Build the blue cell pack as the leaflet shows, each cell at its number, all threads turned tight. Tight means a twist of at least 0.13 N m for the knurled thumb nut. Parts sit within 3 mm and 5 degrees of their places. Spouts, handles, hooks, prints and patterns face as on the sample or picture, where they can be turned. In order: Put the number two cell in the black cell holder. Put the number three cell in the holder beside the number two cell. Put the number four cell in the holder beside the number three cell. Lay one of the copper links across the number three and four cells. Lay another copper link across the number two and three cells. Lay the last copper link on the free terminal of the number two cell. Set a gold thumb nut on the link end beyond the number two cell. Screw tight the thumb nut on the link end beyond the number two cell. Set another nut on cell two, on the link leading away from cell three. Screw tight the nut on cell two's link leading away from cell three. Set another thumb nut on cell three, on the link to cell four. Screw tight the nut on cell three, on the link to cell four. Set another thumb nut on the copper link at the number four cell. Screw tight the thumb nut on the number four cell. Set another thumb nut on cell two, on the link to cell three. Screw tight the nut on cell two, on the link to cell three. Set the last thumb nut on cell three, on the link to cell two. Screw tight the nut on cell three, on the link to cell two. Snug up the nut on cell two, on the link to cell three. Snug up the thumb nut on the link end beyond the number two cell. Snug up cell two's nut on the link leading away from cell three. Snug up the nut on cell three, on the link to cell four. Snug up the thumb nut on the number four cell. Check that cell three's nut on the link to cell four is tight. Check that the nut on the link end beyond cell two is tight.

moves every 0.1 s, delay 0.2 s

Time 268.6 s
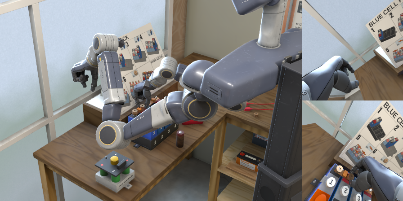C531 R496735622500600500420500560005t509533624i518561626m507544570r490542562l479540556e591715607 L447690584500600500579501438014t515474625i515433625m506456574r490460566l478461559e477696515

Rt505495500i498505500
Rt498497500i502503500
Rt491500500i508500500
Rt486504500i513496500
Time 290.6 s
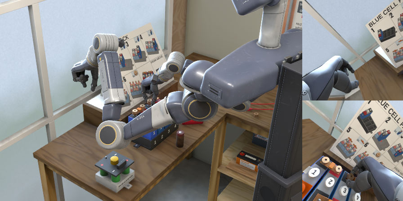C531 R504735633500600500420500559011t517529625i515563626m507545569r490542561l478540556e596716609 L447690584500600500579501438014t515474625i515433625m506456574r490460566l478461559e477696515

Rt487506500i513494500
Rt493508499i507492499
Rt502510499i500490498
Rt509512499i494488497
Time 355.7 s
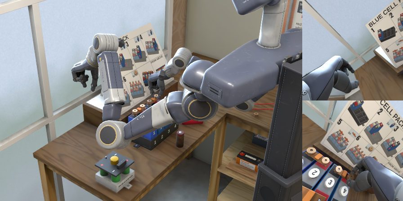C531 R511735643500600500419500559009t517530625i515562627m507545569r490542561l479541556e601717611 L447690584500600500579501438014t515474625i515433625m506456574r490460566l478461559e477696515

Rt488502500i511499500
Rt485506500i513495500
Rt490507500i510493500
Rt498509499i502491498
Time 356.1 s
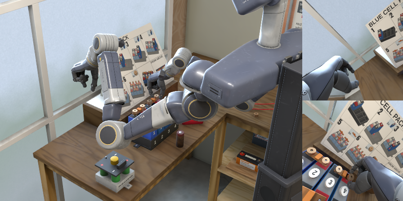C531 R511735643500600500419500559012t509527625i523564626m507545569r490542561l479541556e601717611 L447690584500600500579501438014t515474625i515433625m506456574r490460566l478461559e477696515

Rt507512499i496488497
Rt510513498i493485495
Rt511508499i494490497
hold
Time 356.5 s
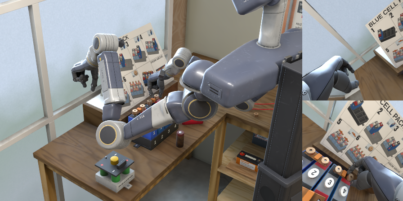C531 R511735643500600500420500559000t504535624i528556626m507545569r490542561l479541556e601717611 L447690584500600500579501438014t515474625i515433625m506456574r490460566l478461559e477696515

Rt511507498i494491496
Rt511508498i495490496
Rt512509497i495490495
Rt512511497i495489496
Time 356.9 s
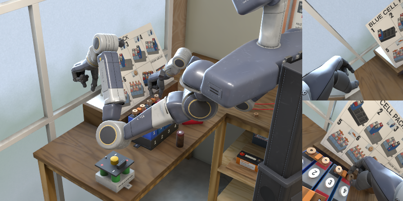C531 R511735643500600500419500559003t506534625i524558626m507545569r490542561l479541556e601717611 L447690584500600500579501438014t515474625i515433625m506456574r490460566l478461559e477696515

Rt511512496
Rt510513496i497487496
hold
Rt504499500i498500500
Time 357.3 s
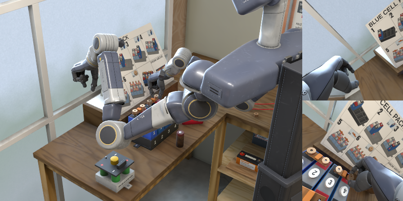C531 R511735643500600500419500559007t513531625i518560626m507545569r490542561l479541556e601717611 L447690584500600500579501438014t515474625i515433625m506456574r490460566l478461559e477696515

Rt502496499i499503499
Rt501496499i499504499
Rt496497499i502503499
Rt490500500i508500500
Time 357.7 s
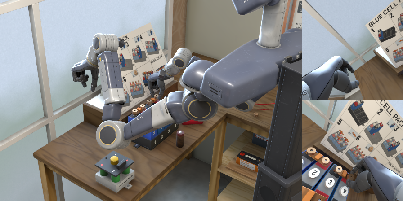C531 R511735643500600500419500559010t517528625i516562626m507545569r490542561l479541556e601717611 L447690584500600500579501438014t515474625i515433625m506456574r490460566l478461559e477696515

Rt486504500i513496500
Rt487506500i512494500
Rt494508500i505492499
Rt503511499i498490498
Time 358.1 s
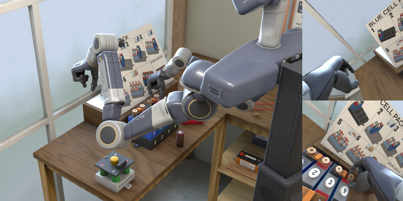C531 R511735643500600500419500559010t506528624i526562626m507545569r490542561l479541556e601717611 L447690584500600500579501438014t515474625i515433625m506456574r490460566l478461559e477696515

Rt509513499i493486497
Rt511508499i494489497
Rt511507499
R502500499i495491496
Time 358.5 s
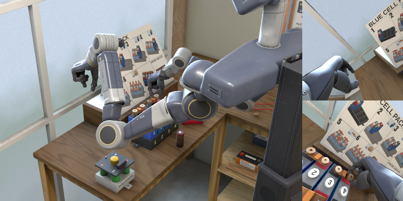C531 R511735643500600500419500559000t504536624i527556626m507545569r490542561l479541556e601717611 L447690584500600500579501438014t515474625i515433625m506456574r490460566l478461559e477696515

Rt511508498
Rt511509497i494490495
Rt512510497
Ri495488495
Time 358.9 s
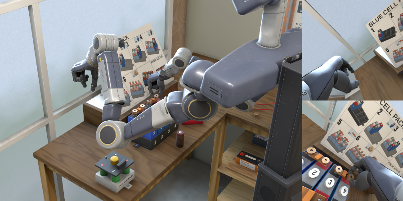C531 R511735643500600500419500559003t507533625i524558626m507545569r490542561l479541556e601717611 L447690584500600500579501438014t515474625i515433625m506456574r490460566l478461559e477696515

Rt510512496
Rt509513496i498487496
Rt504500500i498499500
Rt502497500i499502500
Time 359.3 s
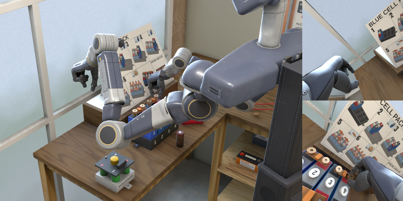C531 R511735643500600500419500559007t514531625i517561626m507545569r490542561l479541556e601717611 L447690584500600500579501438014t515474625i515433625m506456574r490460566l478461559e477696515

Rt501495500i500504500
Rt498496499i501503499
Rt493498500i506501500
Rt487503500i511497500
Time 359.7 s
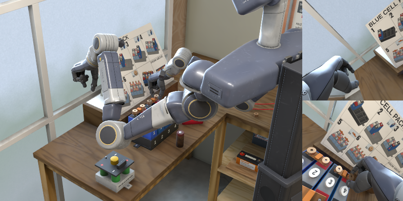C531 R511735643500600500419500559011t517528625i515563626m507545569r490542561l479541556e601717611 L447690584500600500579501438014t515474625i515433625m506456574r490460566l478461559e477696515

Rt486506500i513494500
Rt491508500i508493500
Rt500510499i501491498
Rt508512499i495487497
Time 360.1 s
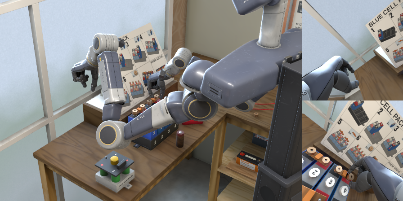C531 R511735642500600500419500559010t506529625i526562626m507545569r490542561l479541556e601717611 L447690584500600500579501438014t515474625i515433625m506456574r490460566l478461559e477696515

Rt510512498i493486496
Rt510507499i494490497
Rt511507499
Rt511507498
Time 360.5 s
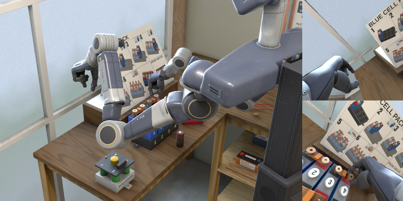C531 R511735643500600500420500559000t504536625i527556626m507545569r490542561l479541556e601717611 L447690584500600500579501438014t515474625i515433625m506456574r490460566l478461559e477696515

Rt511508497i495490495
Rt511509497i494489495
Rt512510497i494489495
Ri496488495
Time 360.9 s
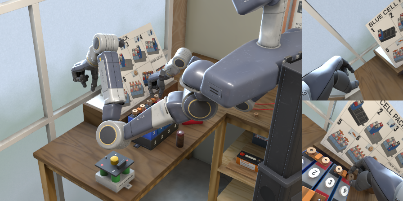C531 R511735643500600500419500559003t508533624i524558626m507545569r490542561l479541556e601717611 L447690584500600500579501438014t515474625i515433625m506456574r490460566l478461559e477696515

Rt510513496i498487496
hold
Rt503498500i498501500
Rt501495500i498503500
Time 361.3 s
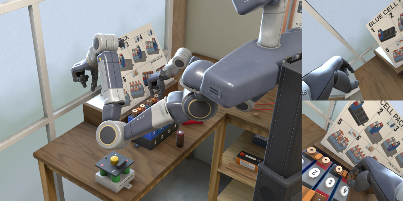C531 R511735643500600500419500559007t515531625i517561626m507545569r490542561l479541556e601717611 L447690584500600500579501438014t515474625i515433625m506456574r490460566l478461559e477696515

Ri499503499
Rt495497499i504502499
Rt489501500i510499500
Rt485505500i513496500
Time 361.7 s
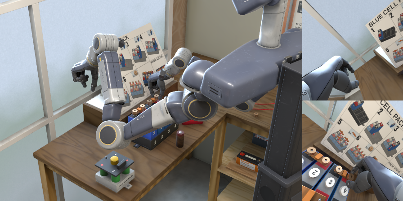C531 R511735642500600500419500559012t517527625i515564626m507545569r490542561l479541556e601717611 L447690584500600500579501438014t515474625i515433625m506456574r490460566l478461559e477696515

Rt488507500i510493500
Rt497508500i504492499
Rt505511499i497489498
Rt510513498i493486496
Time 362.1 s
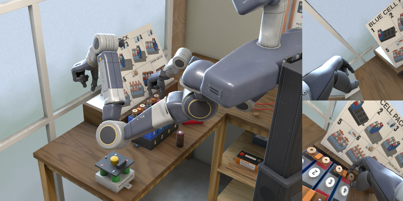C531 R511735643500600500419500559008t503530625i528561626m507545569r490542561l479541556e601717611 L447690584500600500579501438014t515474625i515433625m506456574r490460566l478461559e477696515

Rt511508499i494489497
hold
Rt511507499i495490496
Rt511508497i495490495
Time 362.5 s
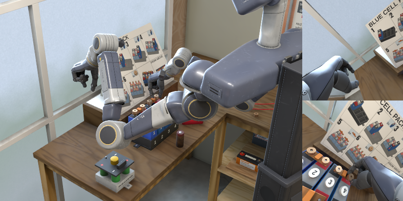C531 R511735643500600500419500559000t505536625i526557627m507545569r490542561l479541556e601717611 L447690584500600500579501438014t515474625i515433625m506456574r490460566l478461559e477696515

Rt511509497i494489495
Rt512510496i495489495
Ri495488495
Rt510513496
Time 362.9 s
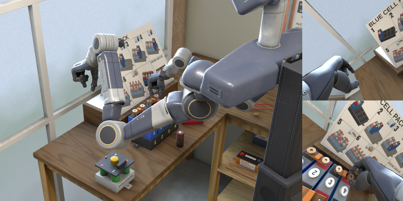C531 R511735643500600500419500559005t509532625i522559626m507545569r490542561l479541556e601717611 L447690584500600500579501438014t515474625i515433625m506456574r490460566l478461559e477696515

Ri498486496
Rt503500500i498500500
Rt502497500i499502500
Rt501495499i499503499
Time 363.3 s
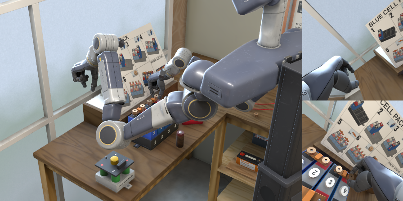C531 R511735643500600500419500559007t516531625i516561626m507545569r490542561l479541556e601717611 L447690584500600500579501438014t515474625i515433625m506456574r490460566l478461559e477696515

Rt498496499i502502499
Rt492499500i508500500
Rt486503500i512497500
Rt486506500i512494500
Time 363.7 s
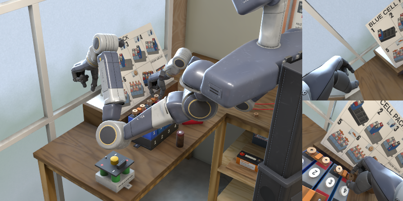C531 R511735642500600500419500559013t516526624i516564626m507545569r490542561l479541556e601717611 L447690584500600500579501438014t515474625i515433625m506456574r490460566l478461559e477696515

Rt493508500i507493499
R501500500t502510499i500491498
Rt508513499i494487497
Rt510512498i493486496
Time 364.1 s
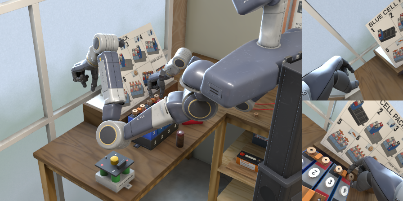C531 R511735643500600500420500559005t502533624i529559626m507545569r490542561l479541556e601717611 L447690584500600500579501438014t515474625i515433625m506456574r490460566l478461559e477696515

Rt510507499i494490497
Rt511507499
Rt512507498i495490496
Ri495490496
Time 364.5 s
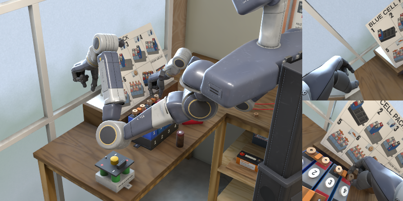C531 R511735643500600500419500559000t504535624i526556626m507545569r490542561l479541556e601717611 L447690584500600500579501438014t515474625i515433625m506456574r490460566l478461559e477696515

Rt512510497i494490495
Rt512511496
Rt511512496i496488495
Rt509513496
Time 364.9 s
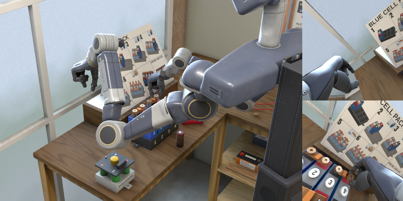C531 R511735643500600500419500559006t509532625i520559626m507545569r490542561l479541556e601717611 L447690584500600500579501438014t515474625i515433625m506456574r490460566l478461559e477696515

Rt507514496
Rt503498500i499502500
Rt502495500i499504500
Rt499495500
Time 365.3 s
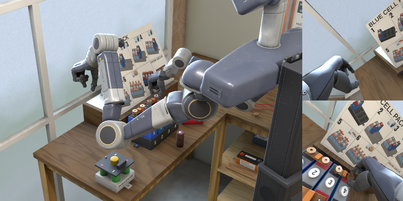C531 R511735643500600500419500559007t516531625i516561626m507545569r490542561l479541556e601717611 L447690584500600500579501438014t515474625i515433625m506456574r490460566l478461559e477696515

Rt494498500i505502500
Rt488502500i511498500
Rt485506500i513495500
Rt489507500i509493500
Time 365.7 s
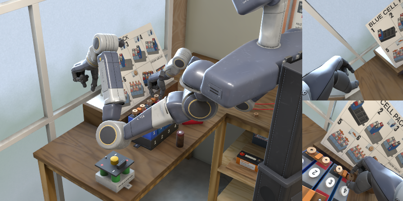C531 R511735643500600500419500559013t514526625i518564626m507545569r490542561l479541556e601717611 L447690584500600500579501438014t515474625i515433625m506456574r490460566l478461559e477696515

Rt498509499i502492499
Rt507512498i496488497
Rt510513498i493486496
Rt511507499i495490497
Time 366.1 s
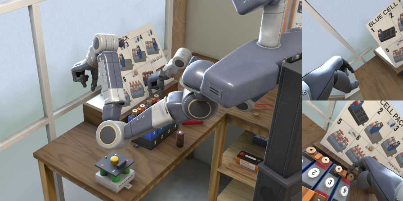C531 R511735643500600500420500559002t503534625i529557626m507545569r490542561l479541556e601717611 L447690584500600500579501438014t515474625i515433625m506456574r490460566l478461559e477696515

Ri495490496
Rt511507499i495490496
Rt511508498i494490496
Rt511509497i494490495
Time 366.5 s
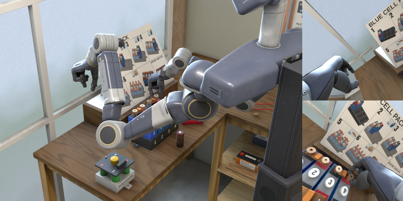C531 R511735643500600500419500559001t506535625i526557626m507545569r490542561l479541556e601717611 L447690584500600500579501438014t515474625i515433625m506456574r490460566l478461559e477696515

Rt512510496i495489495
Ri496488495
Rt510513496i497487496
hold
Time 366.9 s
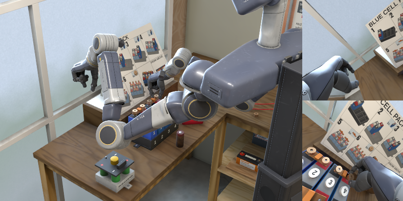C531 R511735643500600500419500559006t511531625i520560626m507545569r490542561l479541556e601717611 L447690584500600500579501438014t515474625i515433625m506456574r490460566l478461559e477696515

Rt504499500i498500500
Rt502496500i499503500
Rt501495500i500504500
Rt496497499i503503499
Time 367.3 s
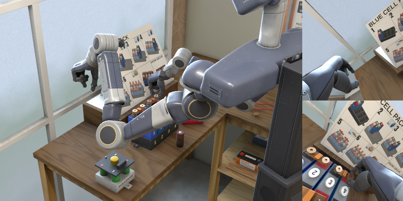C531 R511735643500600500419500559009t517530625i515562627m507545569r490542561l479541556e601717611 L447690584500600500579501438014t515474625i515433625m506456574r490460566l478461559e477696515

Rt490500500i509500500
Rt486504500i513496500
Rt487506500i512494500
Rt495508500i505492499
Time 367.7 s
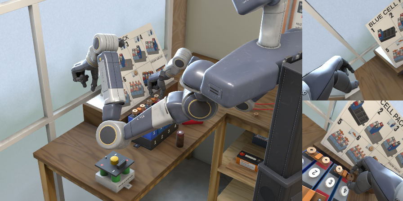C531 R511735643500600500419500559013t511527625i521564626m507545569r490542561l479541556e601717611 L447690584500600500579501438014t515474625i515433625m506456574r490460566l478461559e477696515

Rt503511499i497490497
Rt509513498i493486496
Rt511509499i494489497
Ri495490497
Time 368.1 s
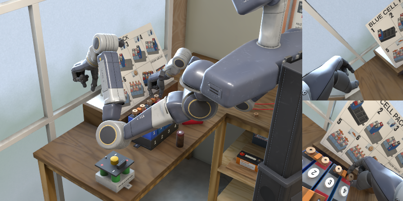C531 R511735643500600500420500559001t504535625i528557626m507545569r490542561l479541556e601717611 L447690584500600500579500438014t515474625i515433625m506456574r490460566l478461559e477696515

Rt511507499
Rt511508498i495490496
Rt511509497i494490495
Rt512510496i494489495
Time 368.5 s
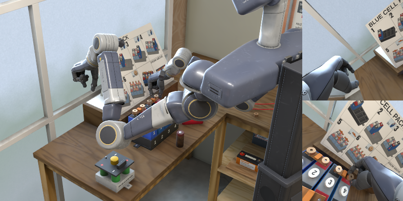C531 R511735643500600500419500559002t506534625i526557626m507545569r490542561l479541556e601717611 L447690584500600500579501438014t515474625i515433625m506456574r490460566l478461559e477696515

Ri495489495
Rt510512496i496487496
Rt509513496
Rt505500500i498500500
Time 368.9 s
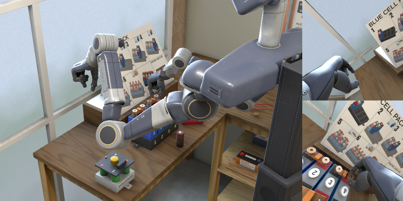C531 R511735643500600500419500559007t512531625i519560626m507545569r490542561l479541556e601717611 L447690584500600500579501438014t515474625i515433625m506456574r490460566l478461559e477696515

Rt503498500i500502500
Rt501495500i500504500
Rt498496499i501503499
Rt492498499i506501499
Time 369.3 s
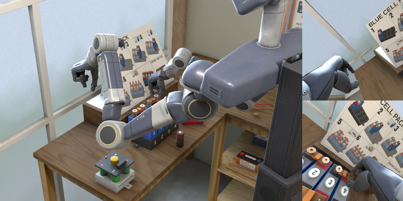C531 R511735643500600500419500559010t518529625i515563627m507545569r490542561l479541556e601717611 L447690584500600500579501438014t515474625i515433625m506456574r490460566l478461559e477696515

Rt487503500i511498500
Rt486506500i513494500
Rt491508501i508493500
Rt500510500i501491499
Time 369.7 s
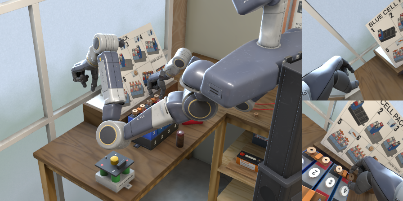C531 R511735643500600500419500559012t508527624i524563626m507545569r490542561l479541556e601717611 L447690584500600500579501438014t515474625i515433625m506456574r490460566l478461559e477696515

Rt507512499i494487497
Rt510513498i493485496
Rt511507499i495490497
Ri495490496
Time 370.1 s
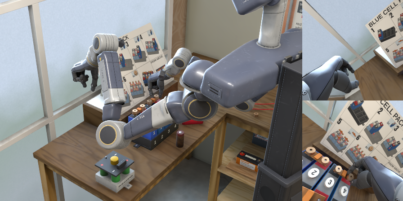C531 R511735643500600500420500559000t504536625i527556626m507545569r490542561l479541556e601717611 L447690584500600500579501438014t515474625i515433625m506456574r490460566l478461559e477696515

Rt511507498
Rt511508497i494490495
Rt512509497i494490495
Rt512510496i494489495
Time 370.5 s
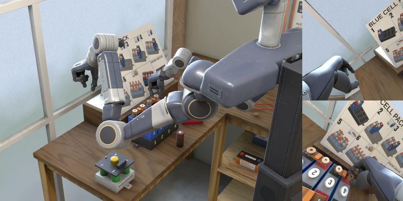C531 R511735643500600500419500559002t506534625i525557627m507545569r490542561l479541556e601717611 L447690584500600500579501438014t515474625i515433625m506456574r490460566l478461559e477696515

Rt511512496
Rt510513496i498487496
hold
Rt503499500i498501500
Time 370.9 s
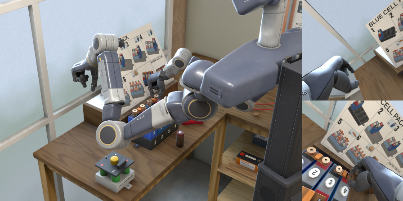C531 R511735643500600500419500559007t514531625i518560626m507545569r490542561l479541556e601717611 L447690584500600500579501438014t515474625i515433625m506456574r490460566l478461559e477696515

Rt501496500i498504500
Rt499495500
Rt495497499i504502499
Rt489501500i510499500
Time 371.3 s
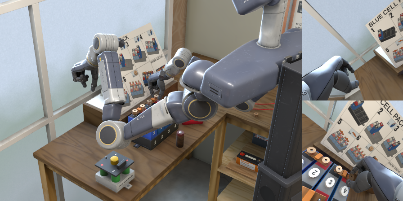C531 R511735643500600500419500559011t517528625i515563627m507545569r490542561l479541556e601717611 L447690584500600500579501438014t515474625i515433625m506456574r490460566l478461559e477696515

Rt486505500i514496500
Rt489507500i511494500
Rt496508500i503492499
Rt504511499i496489497
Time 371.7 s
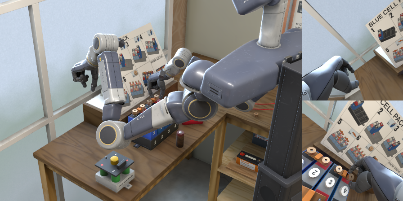C531 R511735643500600500419500559010t505529625i527562627m507545569r490542561l479541556e601717611 L447690584500600500579501438014t515474625i515433625m506456574r490460566l478461559e477696515

Rt509513498i493485495
Rt511508499i495489497
Ri495490497
Rt511507499
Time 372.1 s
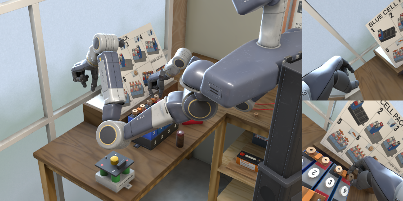C531 R511735643500600500419500559000t504536624i527556626m507545569r490542561l479541556e601717611 L447690584500600500579501438014t515474625i515433625m506456574r490460566l478461559e477696515

Rt511508498i494490496
Rt511509497i494490495
Rt512510496i494489495
Rt512511496i495488495
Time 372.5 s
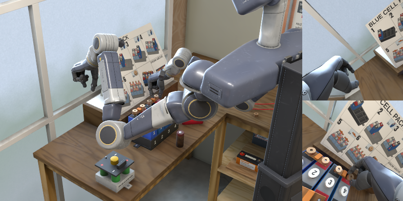C531 R511735643500600500419500559003t507534625i524558627m507545569r490542561l479541556e601717611 L447690584500600500579501438014t515474625i515433625m506456574r490460566l478461559e477696515

Rt511513496
hold
Rt503500500i499500500
Rt502497500i499503500
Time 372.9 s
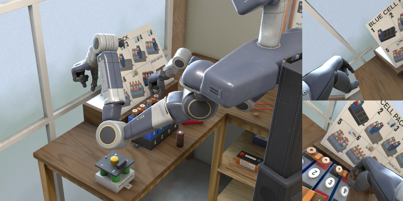C531 R511735643500600500419500559007t515530625i516560626m507545569r490542561l479541556e601717611 L447690584500600500579501438014t515474625i515433625m506456574r490460566l478461559e477696515

Rt501496500i499504500
Rt498497499i502503499
Rt491499500i507500500
Rt486503500i512497500
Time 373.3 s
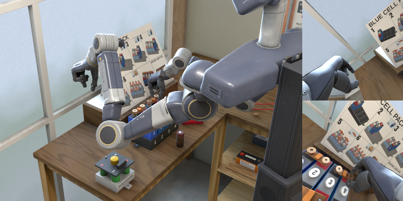C531 R511735643500600500419500559012t517527625i515564626m507545569r490542561l479541556e601717611 L447690584500600500579501438014t515474625i515433625m506456574r490460566l478461559e477696515

Rt486506500i512494500
Rt493508499i507493499
Rt502510499i500490498
Rt508512499i494487497
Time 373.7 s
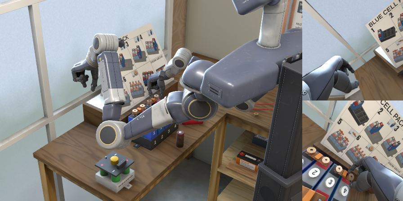C531 R511735643500600500419500559008t503530625i528560626m507545569r490542561l479541556e601717611 L447690584500600500579501438014t515474625i515433625m506456574r490460566l478461559e477696515

Rt510512498i493486496
Rt510507499i494490497
Rt511507499
Ri495490496
